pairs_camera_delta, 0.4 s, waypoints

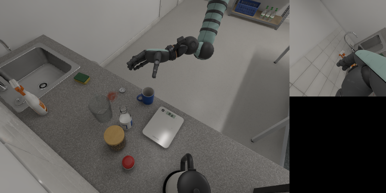R -12 -109 618, -52 81 -29, -85 -44 29, 96, tips 15 -12 123, 26 105 124, 5 106 125, -16 106 122, -40 102 103. Base. Camera 1758, 1 -57 -82

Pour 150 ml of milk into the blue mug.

position x=-7 y=-8 z=+11 rotation rx=-0.2 ry=+1.7 rz=+2.4 index index_x=+0 index_y=+0 index_z=+0 ring ring_x=+0 ring_y=+0 ring_z=+0 | base forward=+0 left=+0 turn_left=+0.0
